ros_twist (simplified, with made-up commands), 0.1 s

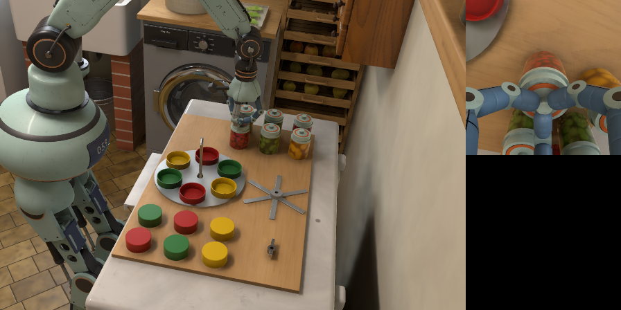R 482 115 93, 0 0 -100, 21 98 0, 10, tips 0 -12 132, 12 6 132, -12 6 132. Base. Camera 632 -1138 885, -11 80 -59, 98 18 8

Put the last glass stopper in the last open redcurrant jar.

twist: {linear: {x: 0.000, y: 0.001, z: -0.008}, angular: {x: 0.00, y: 0.00, z: 0.00}}
gripper: {position: 0.000}
thumb: {thumb_x: 0.000, thumb_y: 0.000, thumb_z: 0.000}
index: {index_x: 0.000, index_y: 0.000, index_z: 0.000}
middle: {middle_x: 0.000, middle_y: 0.000, middle_z: 0.000}
cmd_vel: {linear: {x: 0.000, y: 0.000}, angular: {z: 0.00}}
